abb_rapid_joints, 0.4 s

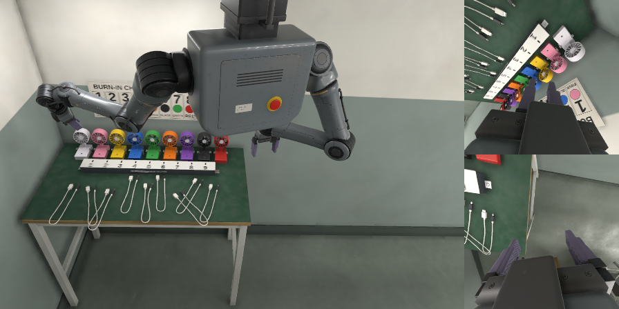R joints -25 25 -32 127 70 -96 -30, 219 -235 212, 0 0 -100, 0 -100 0, 94. L joints 36 8 49 69 31 -100 26, 532 536 295, 33 -31 -89, 93 25 26, 26. Torso joints 685. Base. Camera -795 378 1133, 71 -32 -63, -36 -93 7
T_ROB_R: MoveAbsJ [-24.8,25.5,-32.5,126.7,70.2,-96.3,-30.1], vmax, fine, tool0;
T_ROB_R: g_MoveTo 94.0;
T_ROB_L: MoveAbsJ [36.0,8.1,48.7,69.0,31.2,-100.2,25.7], vmax, fine, tool0;
T_ROB_L: g_MoveTo 26.1;
Set_torso [684.8];
Set_base [0.0,0.0,0.0];

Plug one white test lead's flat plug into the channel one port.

T_ROB_L: MoveAbsJ [37.1,8.8,54.8,67.6,32.1,-99.1,25.3], vmax, fine, tool0;
Set_base [0.0,0.1,0.0];
